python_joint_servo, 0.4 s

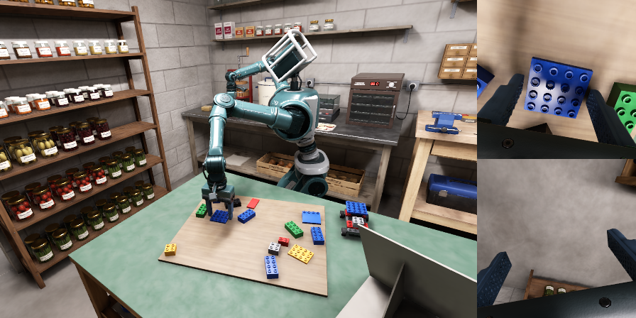R joints -21 131 27 110 -54 78 -146, 396 -308 218, 0 0 -100, 0 100 0, 110. L joints 109 9 116 97 73 62 -18, 328 557 25, 0 -1 -100, 98 -20 0, 72. Torso joints 361. Base. Camera 136 1304 597, 13 -90 -41, -99 -13 -5
right.servo_j([-0.361, 2.278, 0.475, 1.924, -0.945, 1.369, -2.556])
right.gripper.move(0.110)
left.servo_j([1.895, 0.157, 2.019, 1.688, 1.268, 1.074, -0.319])
left.gripper.move(0.072)
torso.move(0.361)
base.move(0.000, 0.000, 0.000)

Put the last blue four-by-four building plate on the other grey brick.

left.servo_j([1.894, 0.158, 2.020, 1.689, 1.270, 1.072, -0.321])
left.gripper.move(0.053)
